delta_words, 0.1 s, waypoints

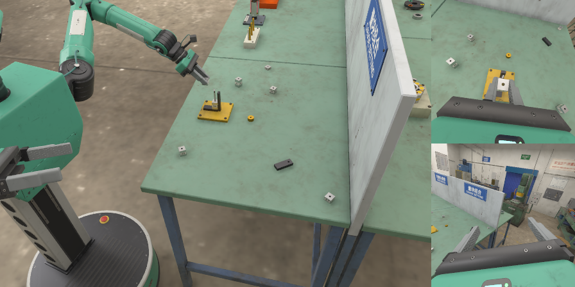R -292 410 400, 96 7 26, 27 -38 -88, 110. L -86 753 1157, 68 72 -18, -25 0 -97, 23. Base. Camera 916, -4 69 72, 100 6 0

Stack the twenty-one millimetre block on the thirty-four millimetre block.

R right 0 tipaway 0 L near 1 tipaway 0 close 23 B500499500
